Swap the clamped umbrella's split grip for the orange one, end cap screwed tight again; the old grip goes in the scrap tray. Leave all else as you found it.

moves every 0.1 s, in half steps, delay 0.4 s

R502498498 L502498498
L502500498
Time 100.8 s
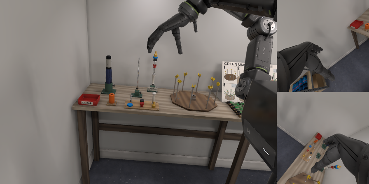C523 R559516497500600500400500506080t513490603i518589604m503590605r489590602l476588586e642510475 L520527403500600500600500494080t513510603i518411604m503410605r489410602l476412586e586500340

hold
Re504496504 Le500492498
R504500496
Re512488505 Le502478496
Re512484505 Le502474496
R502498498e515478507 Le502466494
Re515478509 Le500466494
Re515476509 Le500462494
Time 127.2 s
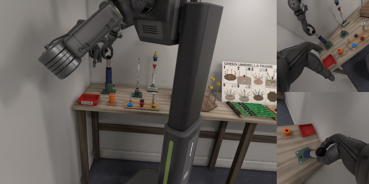C523 R451572564519597513418522447028t512520604i520560605m505560605r492535547l482535543e528494574 L447562482500600500493500400080t513511603i520411604m505410605r492466555l482467550e441536387

R508498497500352500500e410468444
R508498499502352500500t503519495m500493498e416452440
R506498502502352500500e421448435
R506498504502358500500e436450442
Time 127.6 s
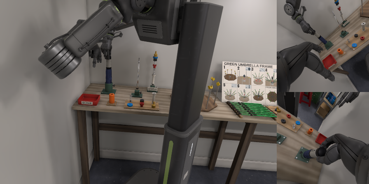C523 R451572564503598521486522403027t512519604i520559605m505560605r492535547l482535543e519499569 L447562482500600500493500400080t513511603i520411604m505410605r492466555l482467550e441536387

R506496504502394500500
Rt499520495
R504498502
hold
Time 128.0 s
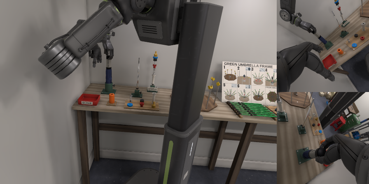C523 R451572563485598516563522426027t514517605i520558605m505558605r491536547l481535543e505492560 L447562482500600500493500400080t513511603i520411604m505410605r492466555l482467550e441536387

Rt497520494
hold
hold
R504496500502502500500t499512498i500495499m500496499
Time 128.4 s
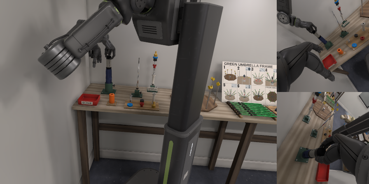C523 R451572563480598507590521461027t515518605i520559605m505558605r491536547l481535543e501488556 L447562482500600500493500400080t513511603i520411604m505410605r492466555l482467550e441536387

R502496500502504500500t500502500i500499500m500499500
R502496500502508500500t501499500i500501500m500501500
R502496500500520502500t501499500i499501500m500501500e498500498
R502496498500560502500t500498500i500502500m500502500e511514513
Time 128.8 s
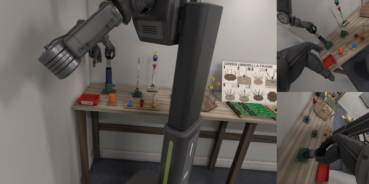C523 R451572563480598508590521462027t513518605i520559605m505558605r491536547l481535543e501488556 L447562482500600500493500400080t513511603i520411604m505410605r492466555l482467550e441536387

R500498498500604502500t500497500i500502500m500502500
R500500498500638500500t500496500i500504500m500503500
R500498500500652500500i500502500r500500501l500500501e556518550
R500498500500656500500t499499500l500498502e568512555
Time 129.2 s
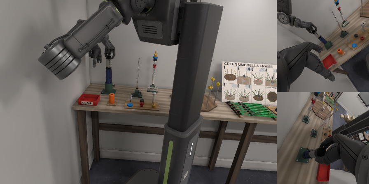C523 R451572563481598509588521458031t514516605i520560605m506560605r491536547l481535543e500488555 L447562482500600500493500400080t513511603i520411604m505410605r492466555l482467550e441536387

R500498500498656500500m500501500r500498505l501497503e578512557
R498496500498656502500t499501500r500499503l500499503
R498498500498656502500i500501500r501498504l501500502
R498498500500654502500r501499503l500500501e556470532
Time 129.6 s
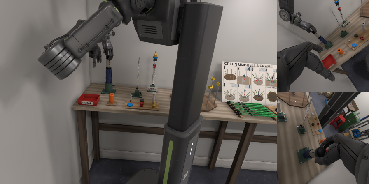C523 R450572564491597520543522412038t514513605i520564605m506563606r491536547l481536543e506490561 L447562482500600500493500400080t513511603i520411604m505410605r492466555l482467550e441536387

R498498502500650502500l500500501e546464523
R498496500500640504500r500500502l500500501
R498496500498628504500r499500502l501500503e489430489
R500496500498620504500e468424474
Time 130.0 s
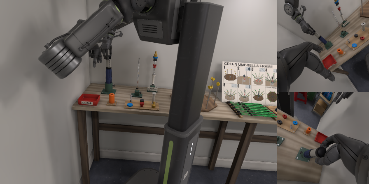C523 R451572564510597520458523412038t513513605i520564605m506564606r491534551l481534547e519489570 L447562482500600500493500400080t513511603i520411604m505410605r492466555l482467550e441536387

R502498500498614502500e470446476
R504498500498614502500e489488493
R502498500500620502500e515534513
R502498504500632502500e524578522
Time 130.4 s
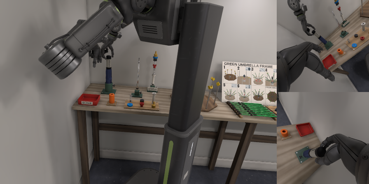C523 R450572564522597507407523472038t513514605i520565605m506564606r492533554l482533548e523481572 L447562482500600500493500400080t513511603i520411604m505410605r492466555l482467550e441536387

R505498508502646502500e507580512
R507498508502654502500
R506498504502658502500e452534475
R506498500502656500500e435510462 Le500498500
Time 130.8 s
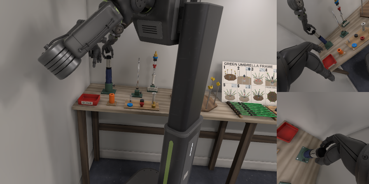C523 R451572563521597492409523534038t513514605i520565605m506564606r491533555l482533550e521476570 L447562482500600500493500400080t513511603i520411604m505410605r492466555l482467550e441536387

R506498498500656500500e422488451 Le500498502
R508500495500656498500e420478441
R508498495500658498500e424480439
R506496496502658500500e438500448
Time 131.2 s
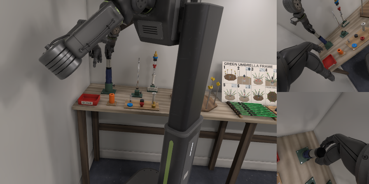C523 R451572564507598479466522591038t513514605i520565605m506564606r491533555l482533550e520487570 L447562482500600500493500400080t513511603i520411604m505410605r492466555l482467550e441537387

R504496496502634500500
R504496496500586500500
R504498498
hold
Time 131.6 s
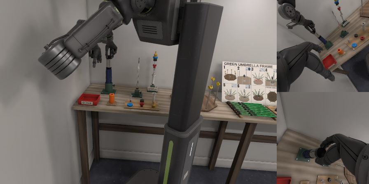C523 R451572564489597481550522584038t513514605i520565605m506564606r491533555l482533550e508484562 L447562482500600500493500400080t513511603i520411604m505410605r492466555l482467550e441536387

R502498500500502500500
hold
hold
R502500500500498500500t500503500i500498500m500497500
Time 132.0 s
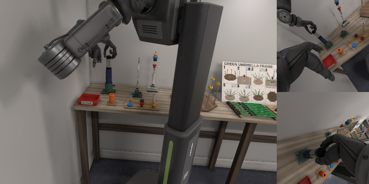C523 R451571564480598491589522541038t513514605i520565605m506564606r491533555l482533550e503486558 L447562482500600500493500400080t513511603i520411604m505410605r492466555l482467550e441536387

R504500500500496500500t500506500i500495500m500494500
R504500500500492500500t500506500i500495500e496498496
R504498500500492500500t500506500i500495500m500494500e496496496
R502498500500490500500t500501500i500495500m500500499e496492494
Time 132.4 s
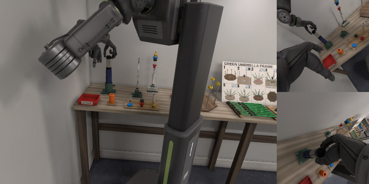C523 R451571564480598491589522540038t513514605i520565605m506564606r491533555l482533550e503486558 L447562482500600500493500400080t513511603i520411604m505410605r492466555l482467550e441536387

R502498500500480500500t500505499i500498500m500497499e498494498
R500500502500442500500t500512497i499495499m500494498r500501498l500500499
R500500502500396500500t501519495i499492498m499490497r500500497l500500498
R498498502500364502500t501519494i499491497e525464520
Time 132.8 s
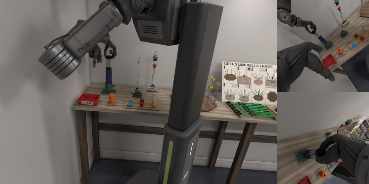C523 R451571564481598491588521543030t513517605i520560606m506560606r491533555l482533550e503486558 L447562482500600500493500400080t513511603i520411604m505410605r492466555l482467550e441536387

R498498502500350500500m500490497r500500498l501500498e542474533
R498498500500346500500t501518495i499491498r500500498l501500498e559502548
R498498500500344500500r500500498e578530561
R498498498498344500500t500518495r500500498l500500498e586540560
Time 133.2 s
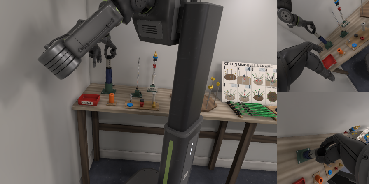C523 R451571564484598486573521565028t513519605i520560606m505559605r491534554l482533549e504483559 L447562482500600500493500400080t513511603i520411604m505410605r492466555l482467550e441536387

R498498498498346502500
R498498496500346502500r500500498l500500498
R500498494500346502500e558512528
R500498494500348500500
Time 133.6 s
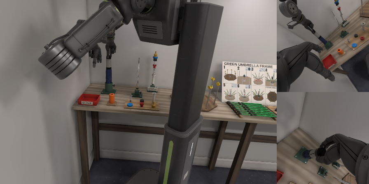C523 R451571564502598479496522598027t514519604i520560605m505559605r491533551l482533546e513482566 L447562482500600500493500400080t513511603i520411604m505410605r492466555l482467550e441536387

R502498494498354500500r500501499l500501499
R502498496498358500500
R504498496500358502500
R504498496500356502500
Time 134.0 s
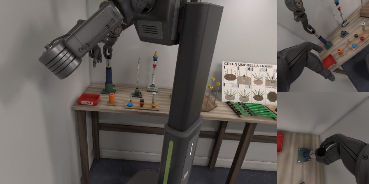C523 R450571564518598487422522558027t513519604i520559605m505559605r492533549l482533544e525485573 L447562482500600500493500400080t513511603i520411604m505410605r492466555l482467550e441536387

R506498496498350500500r500501499l500501499
R506498496498346498500e452550473
R508498495498344498500e433532464
R508498495498342500500e421518457
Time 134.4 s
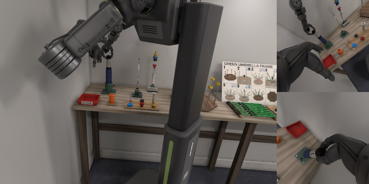C523 R450571564522597505404522481027t514519604i520560605m505559605r492534548l482534544e529489575 L447562482500600500493500400080t513511603i520411604m505410605r492466555l482467550e441536387

R508498497500342500500e414498452
R508498497500342498500t499518495r500501499e408474442
R508498499502344498500e403454436
R508498501502344498500e405442430
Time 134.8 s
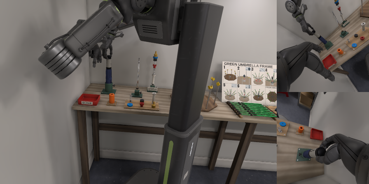C523 R450571564510597520452522415027t514519604i520560605m506559605r492535548l481535543e524498572 L447562482500600500493500400080t513511603i520411604m505410605r492466555l482467550e441536387

R506496504502344498500e423444433
R506496504504374498500e444458450
R504496504504422498500
hold
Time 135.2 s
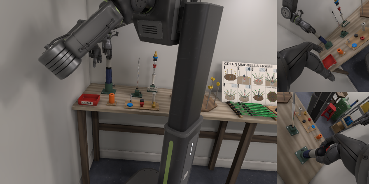C523 R451571563491598520537522410027t513519604i520559605m506558605r492536547l481535543e510495564 L447562482500600500493500400080t513511603i520411604m505410605r492466555l482467550e441536387

hold
hold
hold
R502498500500502500500t500513497i499494498m500494498
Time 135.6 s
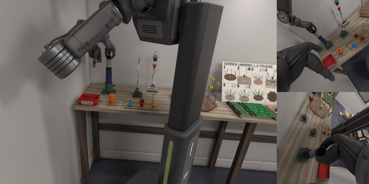C523 R451571564480598509588522458027t513519604i520559605m506559605r492536547l481535543e501487556 L447562482500600500493500400080t513511603i520411604m505410605r492466555l482467550e441536387

R502498500500506500500t500504500i500498500m500498500
R502498498500510500500t500499500i500501500m500501500
R502498498500520502500t500499500i500501500m500501500
R502498498500560502500t500498500i500502500m500501500
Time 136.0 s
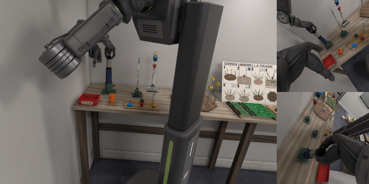C523 R451571564480598508590522462027t513519604i520559605m506559605r492536547l481535543e500487555 L447562482500600500493500400080t513511603i520411604m505410605r492466555l482467550e441536387

R502498498500604502500t500498500i500502500m500502500e532528534
R502498498500638500500t500496500i500504500m500504500
R500500498500652500500i500503500
R500500500500656500500t500498500r500500501l500500501e566514554
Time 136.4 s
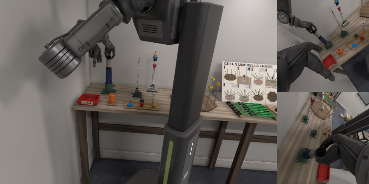C523 R451571564481598510587522455031t513517605i520561605m506561606r492536547l481535543e500487555 L447562482500600500493500400080t513511603i520411604m505410605r492466555l482467550e441536387

R500498498498656500500r500498505l501497503
R498496500498656502500r500499504l500499503e578502553
R498496500498656502500t500501500l501499505
R498496502500656502500r500500502l500499503
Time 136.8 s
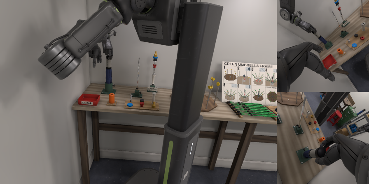C523 R450571564493597521532522408038t512514605i520565605m506565606r492536547l481535543e507490561 L447562482500600500493500400080t513511603i520411604m505410605r492466555l482467550e441536387

R498496502500654504500l500500502e537452519
R498498500498646504500r500500502l500500501
R498498496498636504500r500500502l500500501
R500498498498624504500l500500501e453412461
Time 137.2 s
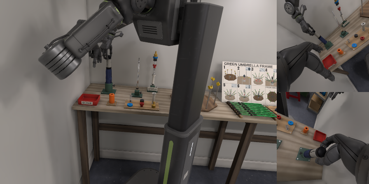C523 R450571564513597519448523418039t512514605i520565605m506565606r492535551l482534547e519490570 L447562482500600500493500400080t513511603i520411604m505410605r492466555l482467550e441536387

R502496500498614502500r500500502l500500501e460438467
R504496502498606502500e485484489
R504498502498612500500l501500501e513528513
R504498504500628502500e526568526
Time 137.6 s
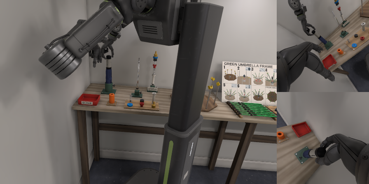C523 R450571564522597505404522483038t512514605i520565605m506565606r492534553l482533549e522479571 L447562482500600500493500400080t513511603i520411604m505410605r492466555l482467550e441536387

R504498506502644502500e520590523
R505498508502654502500
R506498506502656502500e467548484
R506498500502656500500e446524468
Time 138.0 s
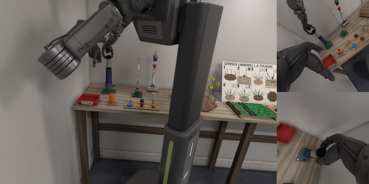C523 R450571563520597490413523543038t512514605i520565605m506565606r492534555l482533550e518473568 L447562482500600500493500400080t513511603i520411604m505410605r492466555l482467550e441536387

R508500495500656500500e431500455
R508500495500656498500e422486443
R508498497500656500500e428488445
R506496496500658500500e441506452
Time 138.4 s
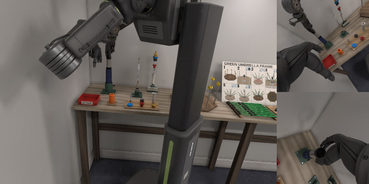C523 R451571564505598478476522595038t512514605i520565605m506565606r492534555l482533550e519485570 L447562482500600500493500400080t513511603i520411604m505410605r492466555l482467550e441536387

R504496496500634500500e459510463
R504498496500586498500
R504498498500540498500
hold
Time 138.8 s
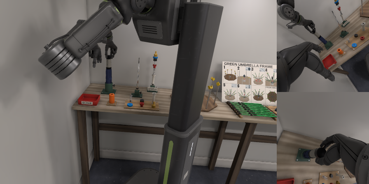C523 R451571564486598483559522578038t512514605i520565605m506565606r492534555l482533550e508484563 L447562482500600500493500400080t513511603i520411604m505410605r492466555l482467550e441536387

hold
hold
R502500500500496502500t500503500i500497500m500497500
R502500500500494502500t500505500i500495500m500494500
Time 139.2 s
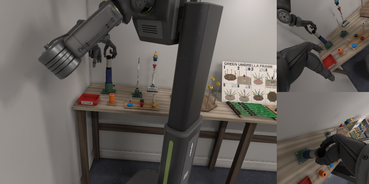C523 R451571564481598491589521540038t512514605i520565605m506565606r492534555l482533550e503485558 L447562482500600500493500400080t513511603i520411604m505410605r492466555l482467550e441536387

R502500500500492500500t500505500i500495500
R502498500500492500500t500505500i500494500m500494500
R502498500500490500500t500500499i500494500m500499500
R502498500500480500500t500504499i499498499m500497498
R500500500500442500500t501511498i499496499m499494498r500500499l500500499
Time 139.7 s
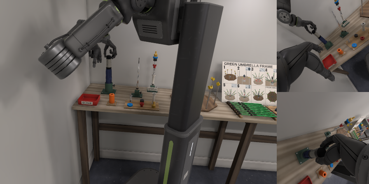C523 R451571564480598491588522541033t513516605i520562605m506562606r492534555l482533550e503485558 L447562482500600500493500400080t513511603i520411604m505410605r492466555l482467550e441536387

R500498502500398500500t501515497i499495498m499492497r500500497l500500498e517472513
R498498502500364500500i499494499m500493498
R500498502500350500500i499493499m500492498l500500498
R500498500500346500500t500515496i499493498r500500498l501500498e564500550
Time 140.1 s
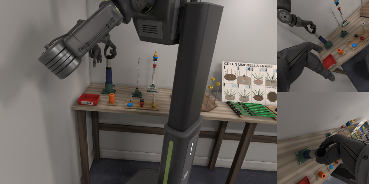C523 R451571564481598490586522547030t513517604i520559606m506560606r492534555l482533550e503485558 L447562482500600500493500400080t513511603i520411604m505410605r492466555l482467550e441536387

R498498498498344500500t500517495i499492498m500491497r500500498e580526561
R498498498498344500500t499518495i499491498r500500498l500500498e590538562
R498498498500346502500m500490497r500500498l500500498
R500498496500346502500r500500498
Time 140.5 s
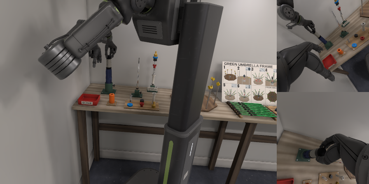C523 R450571564492598480539521590027t514519604i520559605m505559605r492534552l482533548e507480561 L447562482500600500493500400080t513511603i520411604m505410605r492466555l482467550e441536387

R500498496500346502500e556516528
R502498496498350500500t498517495r499501498l500501498
R502498496498354502500
R502498498498358502500
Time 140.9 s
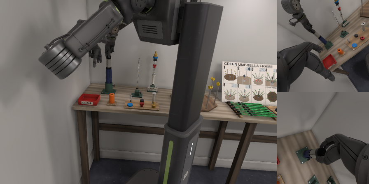C523 R450571564511597481454522586027t514519604i520559605m505559605r492534550l482533545e520484570 L447562482500600500493500400080t513511603i520411604m505410605r492466555l482467550e441536387

R502498498498360502500
R504498498498358500500
R504498498498352500500i499492498m500491497r500501499l500501500
R506498498498348500500e456552477
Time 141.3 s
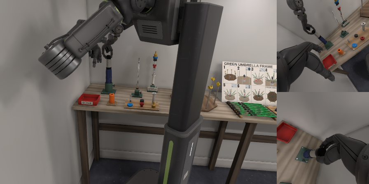C523 R450571563522597496405523520027t513519604i520559605m505559605r491535548l482534543e527486574 L447562482500600500493500400080t513511603i520411604m505410605r492466555l482467550e441536387

R506498498496344498500e435534464
R506498498498344498500
R506498498498344498500t497517496i499491498e410496450
R506498498498344498500e406472442
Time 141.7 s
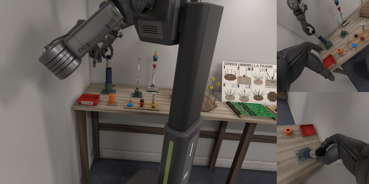C523 R450571564518597514421523444027t513519604i520559605m505559605r491535547l482535543e528494574 L447562482500600500493500400080t513511603i520411604m505410605r492466555l482467550e441536387

R506498500500344498500e403450436
R504498500500344498500e407440428
R504496502502346498500e419442433
R502496502502376498500
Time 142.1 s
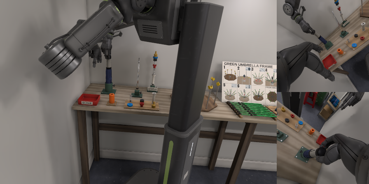C523 R451571564500597523494523403027t513520604i520559605m505560605r491536547l482535543e518499568 L447562482500600500493500400080t513511603i520411604m505410605r492466555l482467550e441536387

R502496500500424498500
R502498498500468498500
R502498498
hold
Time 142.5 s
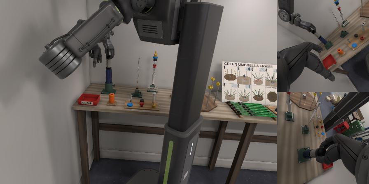C523 R451571564483597514573522435027t512519605i520558605m505559605r491536547l482535543e504489559 L447562482500600500493500400080t513511603i520411604m505410605r492466555l482467550e441536387

hold
R502498496500504500500t499512497i499494499m500493498
R502498496500506500500t500504500i500498500m500498500e496500496
R502498496500510500500t500499500i500501500m500501500e496502496
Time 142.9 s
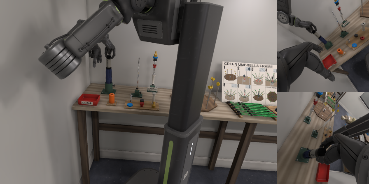C523 R451571564480598508590522463027t512519605i520558605m505559605r491536547l482535543e500487556 L447562482500600500493500400080t513511603i520411604m505410605r492466555l482467550e441536387

R502498496500522500500t500499500i500501500m500501500e498502498
R500500496500560502500t500498500i500502500m500502500e513520513
R500498496500604502500t500498500i500502500m500502500e532532534
R500498496500638500500t500496500i499504500m500504500r500500501l500500501
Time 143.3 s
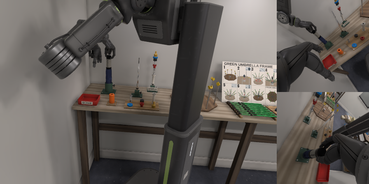C523 R451571564480598508590521461028t512518605i521559606m505560606r491536547l482535543e500487555 L447562482500600500493500400080t513511603i520411604m505410605r492466555l482467550e441536387

R500498500500652500500i499504500m500502500r500499503l500498502
R500500500498656500500t500498500i499503500l501498505e566508552
R500498500498656502500i500501500r500499505l500499503e576508557
R498496498498656502500
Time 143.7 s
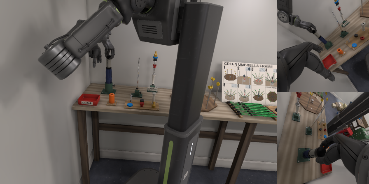C523 R450571563484598516569522431033t512516605i521562606m505563606r491536547l482535543e502489557 L447562482500600500493500400080t513511603i520411604m505410605r492466555l482467550e441536387

R498498500500656502500r500500503l500500501
R498496502500656502500t501501500e556468532
R498498502498654502500r500500502l500500501e544458521
R498496500498646504500l500500501
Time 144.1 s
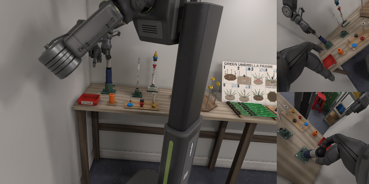C523 R450571564503597522489523403039t512513605i520565606m505564606r492534551l482533547e513490566 L447562482500600500493500400080t513511603i520411604m505410605r492466555l482467550e441536387

R500498498498636504500l500500501
R502496500498624504500l501500501e453408461
R502496500498614502500r500499501e459434465
R502498502498604502500l501500501e483478485
